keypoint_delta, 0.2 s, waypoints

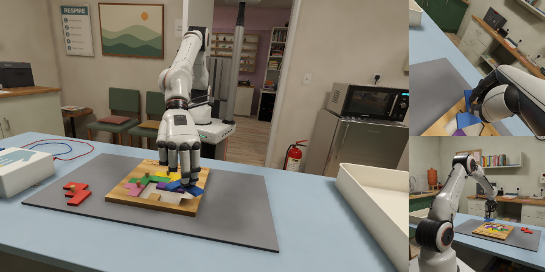R -26 304 517, 5 100 -5, 19 -5 -98, 3, tips 21 55 177, 34 80 179, 9 78 178, -14 58 87, -30 57 78. Base. Camera 404, 2 32 95, 100 -7 0

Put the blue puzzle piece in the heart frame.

R479500509501500494504500504t500506498i499496499m500499500r500500500l500500500 B500500500
